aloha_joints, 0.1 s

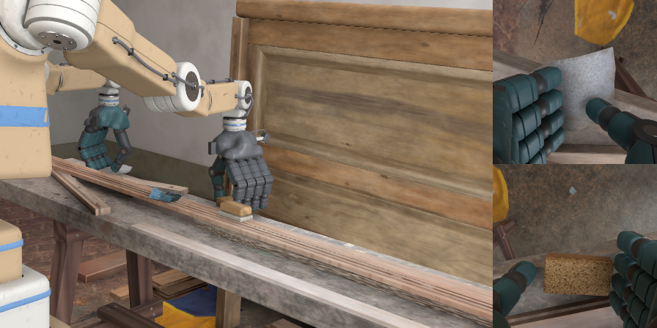R joints 71 -1 27 5 -87 119, 707 -74 30, 2 -6 -100, -19 -98 5, 97, tips 0 -63 180, 43 60 183, 14 60 183, -14 60 183, -43 60 183. L joints 59 29 33 24 -89 101, 692 418 26, 0 0 -100, 35 -94 0, 27, tips 0 27 179, 43 -26 183, 14 -26 183, -14 -26 183, -43 -26 183. Torso joints 322. Camera -546 -1123 505, 76 61 -23, 64 -77 6
[1.033, 0.511, 0.579, 0.419, -1.559, 1.771, 0.18, 0.000, 0.027, 0.179, 0.043, -0.026, 0.183, 0.014, -0.026, 0.183, -0.014, -0.026, 0.183, -0.043, -0.026, 0.183, 1.242, -0.016, 0.469, 0.092, -1.522, 2.084, 0.62, 0.000, -0.063, 0.180, 0.043, 0.060, 0.183, 0.014, 0.060, 0.183, -0.014, 0.060, 0.183, -0.043, 0.060, 0.183, 0.322]

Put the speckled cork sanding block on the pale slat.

[1.025, 0.507, 0.570, 0.420, -1.545, 1.768, 0.19, 0.000, 0.029, 0.180, 0.043, -0.027, 0.184, 0.014, -0.027, 0.184, -0.014, -0.027, 0.184, -0.043, -0.027, 0.184, 1.242, -0.016, 0.471, 0.093, -1.523, 2.084, 0.62, 0.000, -0.063, 0.180, 0.043, 0.060, 0.183, 0.014, 0.060, 0.183, -0.014, 0.060, 0.183, -0.043, 0.060, 0.184, 0.321]
